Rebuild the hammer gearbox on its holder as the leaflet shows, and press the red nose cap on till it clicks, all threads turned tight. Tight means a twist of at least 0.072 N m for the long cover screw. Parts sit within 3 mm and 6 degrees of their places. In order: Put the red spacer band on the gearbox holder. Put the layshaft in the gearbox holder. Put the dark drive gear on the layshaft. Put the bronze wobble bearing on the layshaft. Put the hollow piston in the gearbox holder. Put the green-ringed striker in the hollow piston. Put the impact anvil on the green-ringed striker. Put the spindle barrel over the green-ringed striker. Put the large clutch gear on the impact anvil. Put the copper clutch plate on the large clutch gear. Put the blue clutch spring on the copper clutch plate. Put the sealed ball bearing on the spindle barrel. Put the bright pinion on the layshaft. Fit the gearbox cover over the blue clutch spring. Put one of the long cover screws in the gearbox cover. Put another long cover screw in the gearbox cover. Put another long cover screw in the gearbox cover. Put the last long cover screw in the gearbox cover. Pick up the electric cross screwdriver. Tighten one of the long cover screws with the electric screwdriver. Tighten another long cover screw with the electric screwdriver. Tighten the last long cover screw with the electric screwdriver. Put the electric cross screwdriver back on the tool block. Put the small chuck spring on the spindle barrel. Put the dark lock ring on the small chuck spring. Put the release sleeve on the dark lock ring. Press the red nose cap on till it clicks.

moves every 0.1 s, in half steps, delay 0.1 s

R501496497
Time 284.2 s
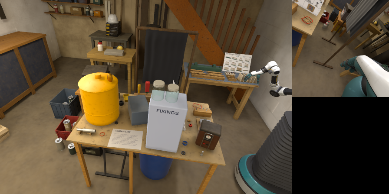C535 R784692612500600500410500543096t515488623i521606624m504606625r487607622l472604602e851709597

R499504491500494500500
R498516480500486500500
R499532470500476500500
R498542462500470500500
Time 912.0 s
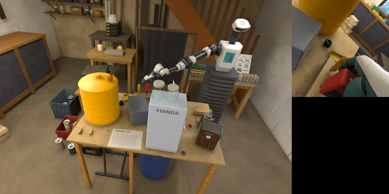C535 R515713604500600500400500497063t515508624i521586625m504586625r488587622l473588609e614659637

Rt500504500i500495500m500495500r500495500l500495500
Rt500504500i500495500m500495500r500495500l500495500
Rt500504500i500495500m500495500r500495500l500495500
Rt500504500i500495500m500495500r500495500l500496500
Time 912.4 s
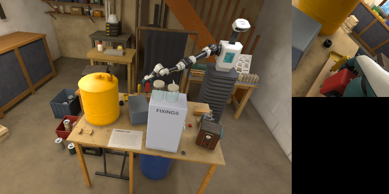C535 R515713604500600500400500497050t515514624i521579625m504579625r488580622l473581609e614659637

Rt500504500i500495500m500495500r500495500l500495500
Rt500504500i500495500m500495500r500495500l500495500
Rt500504500i500495500m500495500r500495500l500495500
Rt500499500i500501500m500498500r500495500l500495500
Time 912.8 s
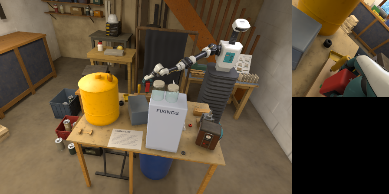C535 R515713604500600500400500497040t515518624i521573625m504573625r488574622l473576609e614659637

Rt501515497i500493498m500497499r500496500l500496500
Rt502531491i499485496m500493497
Rt504542484i499478493m500489496
R508490505t504539485
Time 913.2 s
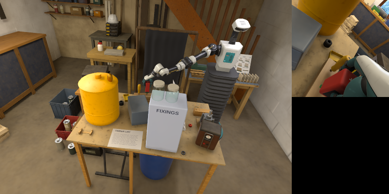C535 R515713604500600500400500497037t515521624i521572625m504573625r488568622l472570609e614659637

R508472505t504539485i500476493m500486496r500494498l500498500
R508450505r500493498
R508432505
R508426505
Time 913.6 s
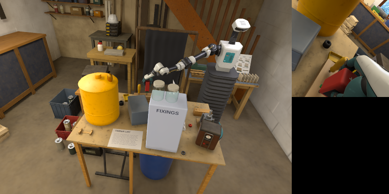C535 R515709604500600500400500497036t515522624i522572625m504573625r487565621l472569609e614660639

R508430505i498475492r500500501
R508440502
R507462503m500485495r500502501
Rr500504501
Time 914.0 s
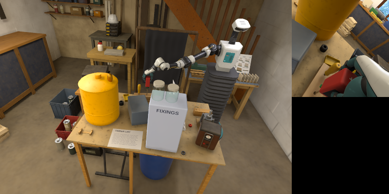C535 R515697604500600500400500497036t515522624i521573625m504573625r487564621l472568609e612659641

R508492505
hold
Rr500501500
hold
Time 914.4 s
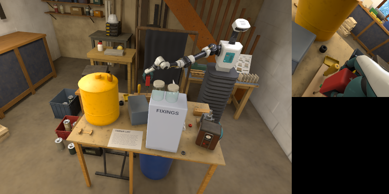C535 R515695605500600501400500497036t515522624i520573625m504573625r487565621l472568609e612658641

hold
hold
hold
R507492503
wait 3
R514470496500496500500
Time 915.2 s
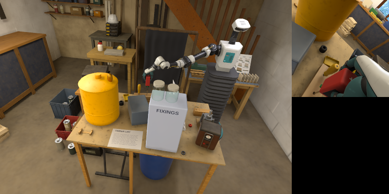C535 R515695605500600500400500497036t515522624i520573625m504573625r487564621l472568609e612658641

R524442490500492500500
R535414484500488500500
R542402480500484500500
R545392478500482500500t503539485r500501500
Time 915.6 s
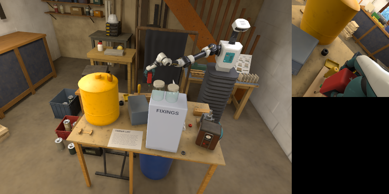C535 R519683601500600501401500490036t515522624i520573625m504573625r487564621l472568609e612659643

R544392476500484500500
R541392475499484498500
R543392474499484498500r501500500
R544390476500484500500
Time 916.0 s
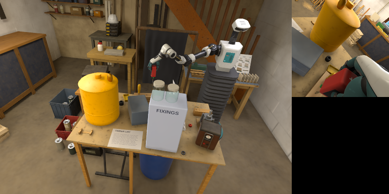C535 R527662596500600500402500478036t515522624i520573625m504573625r487564621l472568609e612653639

R546392475500482500500
R548398471500482500500
R557406466500482500500
R568420457500482500500
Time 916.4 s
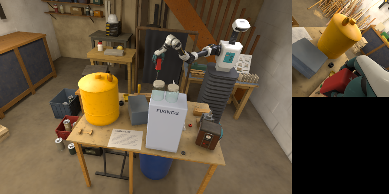C535 R536641590500600500406500466036t515522624i520573625m504573625r488564621l472568609e614642630

R577434449500482500500
R587454443500482500500
R592472440500482500500
R595486436500482500500
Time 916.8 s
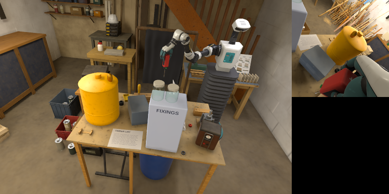C535 R553630579499600500411500454036t515522624i520573625m504573625r488564621l472568609e620637621

R595492436500482500500
R596496438499484498500
R594496439499484498500
R594494439500484500500
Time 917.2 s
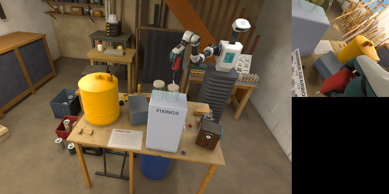C535 R572629565500600500417500444036t515522624i520573625m504573625r488564621l472568609e629642613

R595494436500482500500
R595494436500484500500
R595496436500484500500
R594498439499484498500
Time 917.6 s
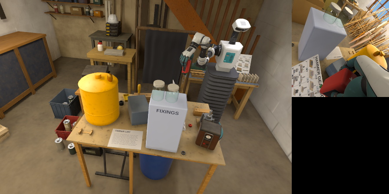C535 R591629552499600500425500434036t515522624i520573625m504573625r488564621l472568609e640643604

R594506439499482498500
R589520442500482500500
R586536444500482500500
R577554449500482500500
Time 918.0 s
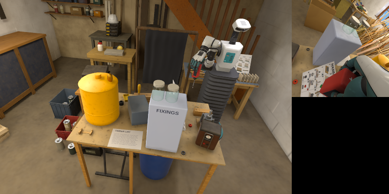C535 R610633539500600500434500425036t515522624i520573625m504573625r488564621l472568609e652645598

R568568455500482500500
R559580462500482500500
R555588467499482498500
R550590470499484498500t503539485m501484494r500501501
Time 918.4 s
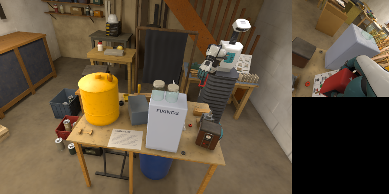C535 R623649529499600500444500417036t515522624i520573625m504573625r488564621l472568609e662656597

R550590470500484500500
R550588470498484501500
R550588470498484501500r500503501
R541572475500486500500
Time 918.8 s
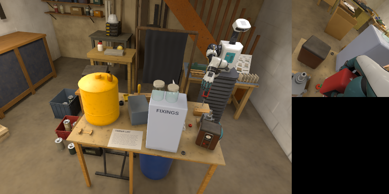C535 R633669523500600500454500411036t515522624i520572625m504573625r487565622l472568609e669669600

R531552482500490500500
R518524491
R509506499
hold
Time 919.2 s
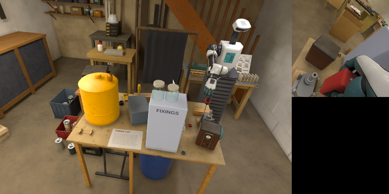C535 R638679519500600500459500409036t514522624i520572625m504573625r487565622l472568609e674675602

hold
hold
R501494502
R498494501
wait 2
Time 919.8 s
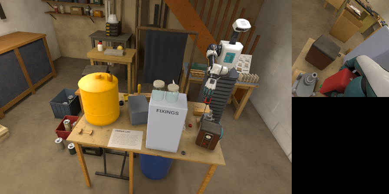C535 R638679519500600500459500409036t514522624i520572625m504573625r487565622l472568609e674675602

hold
R507500503499500503500
R508506505500500504500
R508510505
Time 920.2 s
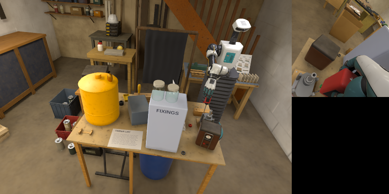C535 R638680519499600500459499409036t514522624i520572625m504573625r487565622l472568609e674675603

R504508502
R502510503
R502508503
R502510503t505538485
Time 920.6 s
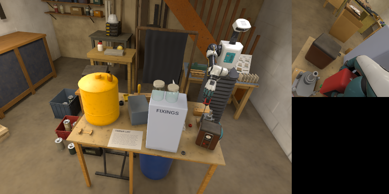C535 R638683520498600500459499409036t514522624i520572625m504573625r487565622l472568609e675677604

R503514501
hold
hold
hold
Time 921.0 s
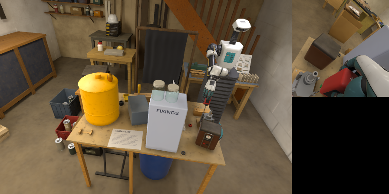C535 R638683520497600499459498409035t514522624i520572625m504573625r487566622l472568609e675677604

hold
hold
R504510502
hold
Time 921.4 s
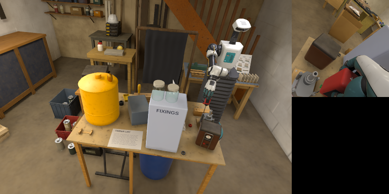C535 R638683520498600499459498409035t514522624i520572625m504573625r487566622l472568609e675677604

hold
hold
hold
hold
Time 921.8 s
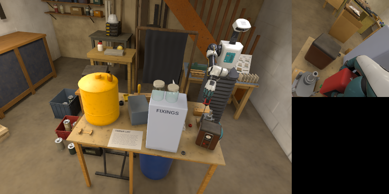C535 R638683519498600499459498409035t514522624i520572625m504573625r487566622l472568609e675677604

R502510503
hold
hold
hold
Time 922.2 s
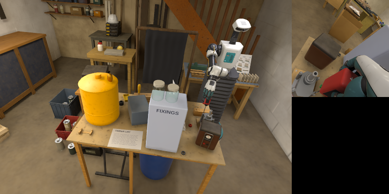C535 R638683520498600499459498409035t514522624i520572625m504573625r487566622l472568609e675677604

Rt506538485r500501500
hold
R504510502
hold
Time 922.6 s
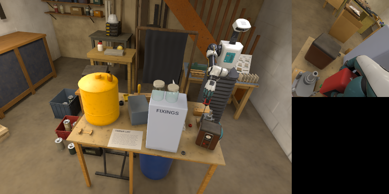C535 R638683520498600499459498409035t516522624i520573625m504573625r487565622l472568609e675677604

hold
hold
hold
hold
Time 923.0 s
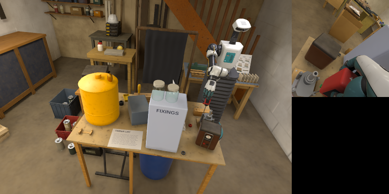C535 R638683520498600499459498409035t516522624i520573625m504573625r487565622l472568609e675677604

hold
R504510502
hold
hold
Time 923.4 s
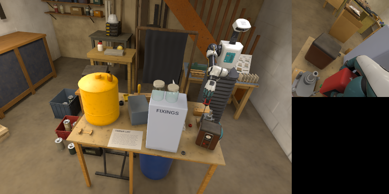C535 R638683520498600499459498409035t516522624i520573625m504573625r487565622l472568609e675677604

hold
hold
hold
Rt503538486r500501500
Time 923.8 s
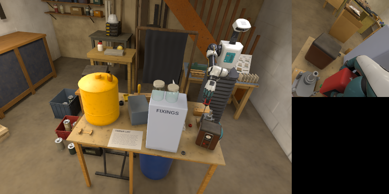C535 R638683519498600499459498409035t516522624i520573625m504573625r487565621l472568609e675677604

hold
hold
hold
Rm500484494r500499500
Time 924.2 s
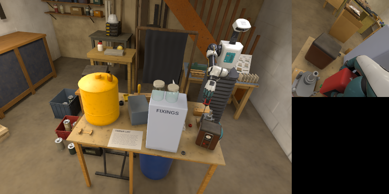C535 R638684520498600499459499409035t515522624i520572625m504573625r487565621l472568609e675677604

hold
hold
R502506503t504538485r500503501
hold
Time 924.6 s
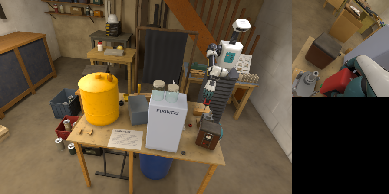C535 R638684520498600499459499409035t515522624i520572625m504573625r487564621l472568609e675677604

hold
hold
hold
hold
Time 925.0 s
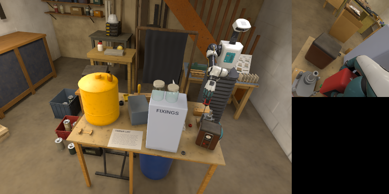C535 R638684520498600499459499409035t515522624i520572625m504573625r487565622l472568609e675677604

hold
R504504502
Rr500501500
hold
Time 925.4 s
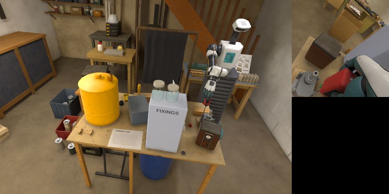C535 R638684520498600500459499409035t514522624i520572625m504573625r487566622l472568609e675677604

hold
Rr500499500
hold
hold
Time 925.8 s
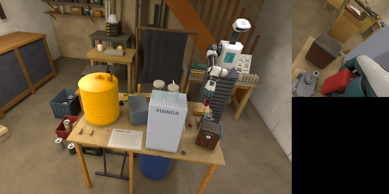C535 R638684520498600499460499409036t511522624i521572625m504574625r487566622l472568609e675677604

Rt511539485i500477493
R500504504
Rt515539485i499479493r500499500
Rt517539486i497480494r501499499
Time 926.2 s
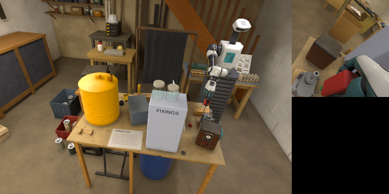C535 R639684519498600499460498408035t507522623i523570625m505574625r487565622l472568609e675678604

hold
Rt518540485i498479494
Rr500497499
hold
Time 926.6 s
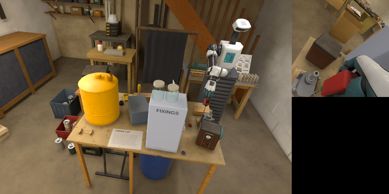C535 R638684520498600499461498408035t508522623i522570625m505574625r488565621l472568609e675678604

Rt517540484i498478493
Rr500502501
hold
R505504501500500500500
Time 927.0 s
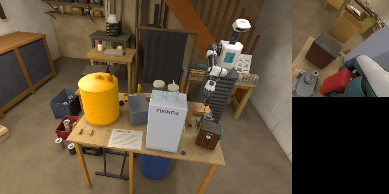C535 R638684520498600499460499408036t515521624i522571625m505573625r487562620l472568609e674678604

R504500502500498500500
R502496503500494500500r500499500
R501494502501486502500
R499494503501476502500
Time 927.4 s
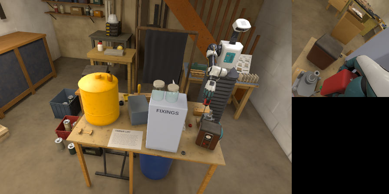C535 R639684520498600499464499407036t511522624i522571625m505574625r487565621l472568609e674678604

R502492503500470500500t515540484r500501500
R504492502500470500500
R504490502500478500500t506540484i499476492m500486494r500502500
R504484502497488499500t503539485m500487495r500499500
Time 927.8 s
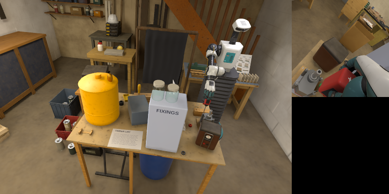C535 R638684520498600500484499401035t522521624i521572625m504570625r487565621l472568609e670677605

R504474502
R504468502t499539485i499475492r500497499
R504478502m501489495r500501500
R504492502t497539485
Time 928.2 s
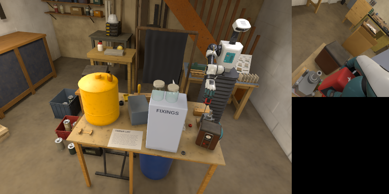C535 R638680520498600498490498401034t525522624i521572625m504570624r487563621l472568609e668676604

hold
Rt497539485r500499500
R503494501
R510484501502504499500t497538485m500487495
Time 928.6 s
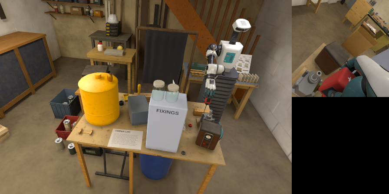C535 R638680520498600498489498401035t522522624i520573625m504571624r487565621l472568609e668676604

R520472498502512499500
R536466495502522499500t498539485r500501500
R553472492502530499500
R567486491502532499500
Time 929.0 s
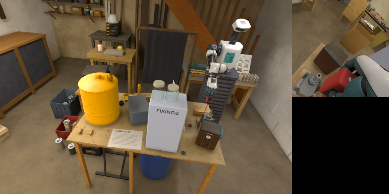C535 R641676519499600500481499402035t519522624i521572625m503571625r487564621l472568609e672673602

R567500491502532499500m501486495r501497499
R553514492502530499500
R536522495502524499500
R518516499t500539485
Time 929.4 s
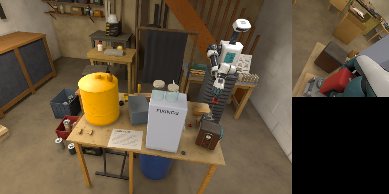C535 R654677517500600501459501409035t517522624i521572625m504572625r488565621l472568609e685672600

R508504502500504500500
hold
R504496502
hold
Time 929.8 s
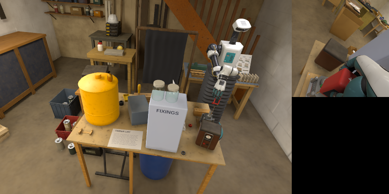C535 R656680517501600501454501411035t517522624i521572625m504572625r488565621l472568609e688673601

R504496500
R510498497
R512504497t499539485
R511508498
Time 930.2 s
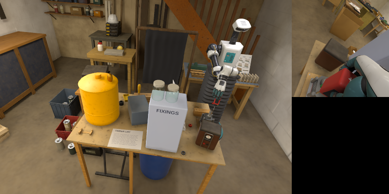C535 R656680516501600501454502411035t517522624i521572625m504572625r488565621l472568609e688673601

R505510501
R504508502500500500500
R502508503t503539485i500477493m501485495r500496499
R503510501
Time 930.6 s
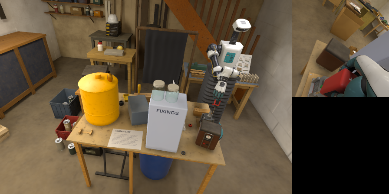C535 R657682516501600501454501411036t514521624i521572625m504572625r488565621l472568609e689674602

R503514501502500499500
Rr500501500
Rr500503501
hold
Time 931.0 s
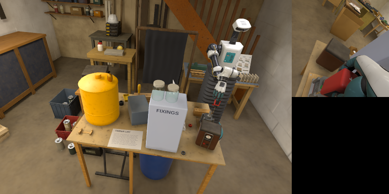C535 R657683516501600501454501411036t512522624i523571625m505573625r487563621l472568609e688674602

Rt506538485r500499500
hold
Rt508538485
Rr500501500
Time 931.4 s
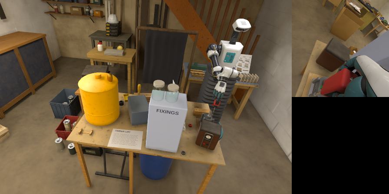C535 R657683515501600501454501411036t512522624i523571625m505574625r487564621l472568609e688674602

hold
hold
Rt507538485r500499500
hold
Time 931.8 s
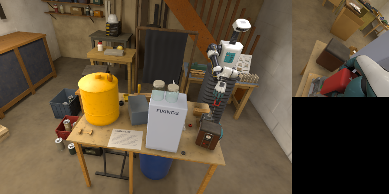C535 R657683515501600501454501411036t513522624i523572625m505573625r487565621l472568609e688674602

hold
Rt507538485i498476492r500501500
hold
hold
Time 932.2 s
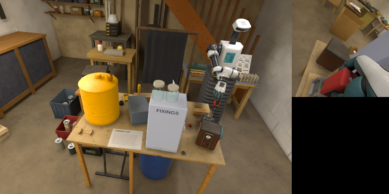C535 R657683515501600501454501411036t515522624i523572625m505573625r487564621l472568609e688674602

Rt506539485r500499500
hold
hold
Rr500501500
